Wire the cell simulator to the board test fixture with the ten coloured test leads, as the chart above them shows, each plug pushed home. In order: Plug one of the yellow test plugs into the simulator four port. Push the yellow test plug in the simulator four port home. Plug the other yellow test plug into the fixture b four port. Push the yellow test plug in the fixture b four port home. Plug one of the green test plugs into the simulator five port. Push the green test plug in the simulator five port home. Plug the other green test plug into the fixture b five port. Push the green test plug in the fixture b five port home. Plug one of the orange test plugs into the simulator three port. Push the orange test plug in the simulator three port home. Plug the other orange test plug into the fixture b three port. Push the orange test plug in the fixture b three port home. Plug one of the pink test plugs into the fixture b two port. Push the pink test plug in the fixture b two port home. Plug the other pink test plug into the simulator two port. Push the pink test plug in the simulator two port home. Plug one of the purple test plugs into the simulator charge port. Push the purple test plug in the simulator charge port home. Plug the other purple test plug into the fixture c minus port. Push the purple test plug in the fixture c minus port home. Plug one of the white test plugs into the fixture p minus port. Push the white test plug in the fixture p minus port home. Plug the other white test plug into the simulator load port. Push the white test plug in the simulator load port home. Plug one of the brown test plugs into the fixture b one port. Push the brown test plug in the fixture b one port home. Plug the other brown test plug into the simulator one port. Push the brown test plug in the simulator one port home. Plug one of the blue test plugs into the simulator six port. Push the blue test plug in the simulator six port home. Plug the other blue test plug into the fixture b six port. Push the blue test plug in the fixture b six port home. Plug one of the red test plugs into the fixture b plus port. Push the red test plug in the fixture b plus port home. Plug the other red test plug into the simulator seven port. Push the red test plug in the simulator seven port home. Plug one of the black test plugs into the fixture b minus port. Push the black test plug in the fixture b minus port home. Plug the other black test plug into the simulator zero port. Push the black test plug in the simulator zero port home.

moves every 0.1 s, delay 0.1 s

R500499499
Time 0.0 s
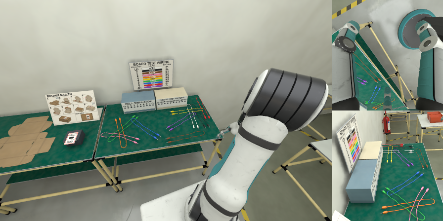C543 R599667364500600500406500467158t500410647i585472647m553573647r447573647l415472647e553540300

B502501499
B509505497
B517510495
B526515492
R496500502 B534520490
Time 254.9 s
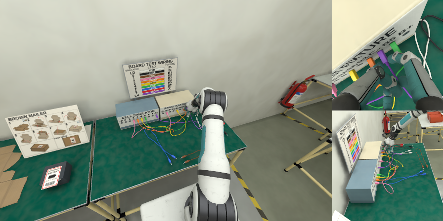C543 R548699465484587547528550418039t500528600i515494646m516522609r484522608l485494646e546586353

Ri508500502l493500502
R500498498i510501502l491499502
R501495497i511501503l490499503
R502488494
R503481491i506499503l494500503
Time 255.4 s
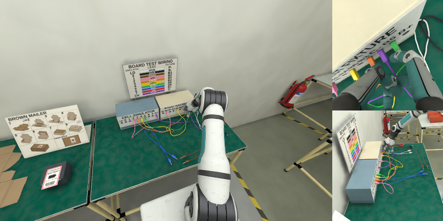C543 R548698464484587547528550418039t500528600i522496647m516522609r484522608l479494647e546584351

R504474487500498499500i498498500l502500500
R505472483499494497500i493499499l506500499
R505476481499484493500i492500498l507500498
R504485481498472488500
R504495481497461483500
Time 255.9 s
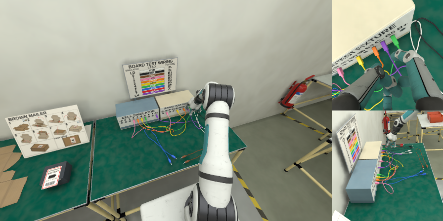C543 R550686456483588544546547424039t500528600i519494647m516522609r484522608l480494647e547573345

R506503481496453481500
R508507481495449481500
R511508480494448482500
R514506479494448484500
R516505478493448486500
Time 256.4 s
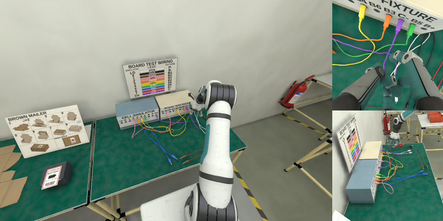C543 R555689445485597520598516494039t500528600i518494647m516522609r484522608l482494647e548576347

R518503478492448488500
R519502478490448489500
R521501478489449491500
R523499478487450493500
R525496478485451494500
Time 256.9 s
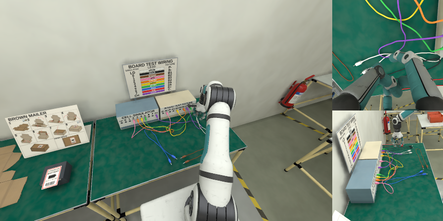C543 R566690433498600494562505578039t500528600i518494647m516522609r484522608l482494647e550580349

R526495479484452496500
R527496479482453498500
R528499479480454500500
R527504480480458501500
R525511481481464502500
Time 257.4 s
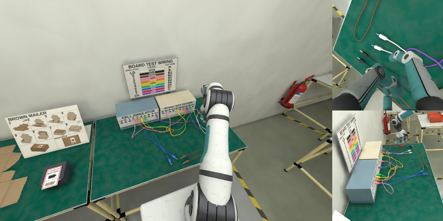C543 R580689423517594472488530594039t500528600i518494647m516522609r484522608l482494647e551585351

R519517485485474502500
R512522489490483501500
R507526493495491500500
R503527495498497500500
R501525497
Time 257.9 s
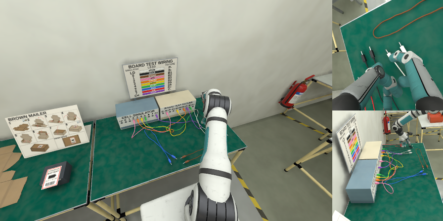C543 R590701415529587460449550570039t500528600i518494647m516522609r484522608l482494647e553596355

R501520497
R500513497
R500506498
hold
hold
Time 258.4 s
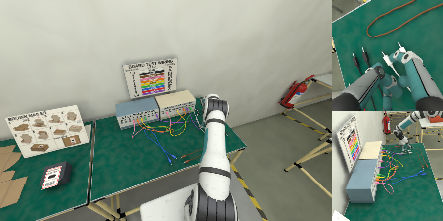C543 R591709414529587459449550570039t500528600i518494647m516522609r484522608l482494647e553600356

hold
R500500500500499500500
R500503501500498500500
R501508502500496500500
R502512502500494500500
R501514501
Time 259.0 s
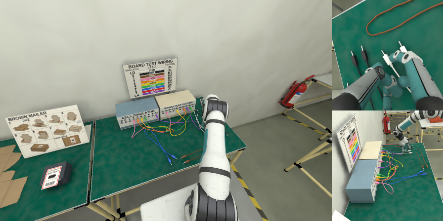C543 R591712416531586461446550568039t500528600i518494647m516522609r484522608l482494647e553603357

R501514500501498500500
R501509500
R500504498
hold
hold
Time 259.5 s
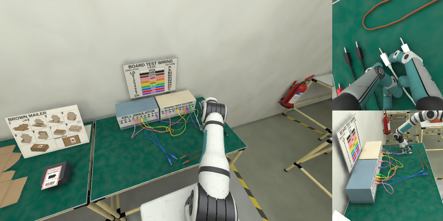C543 R592717416532587462444550566039t500528600i518494647m516522609r484522608l482494647e553606357

hold
Ri491503497l509503497
Ri487504493l513504493
Ri487504493l513504493
Ri488503492l512504492
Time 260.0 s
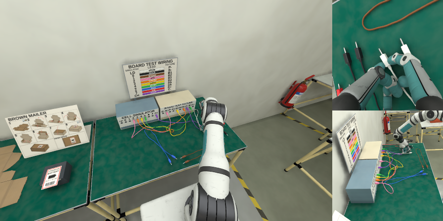C543 R591717416532587462444550566039t500528600i512498644m516522609r484522608l488497644e553606357

Ri487502492l512503492
hold
Rl512501493
hold
Rl512500493
hold
